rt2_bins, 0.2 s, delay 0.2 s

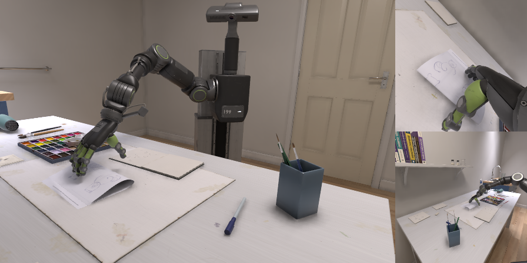R 499 -507 41, -8 9 -99, 66 -74 -12, 83, tips 16 -17 107, 25 115 100, 7 117 105, -11 117 100, -32 110 81. Camera 1197 -370 317, -95 18 -25, 18 98 2

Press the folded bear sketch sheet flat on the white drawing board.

0 142 115 125 129 129 128 0 128 128 128 128 128 128 128 128 128 128 128 128 128 128 128
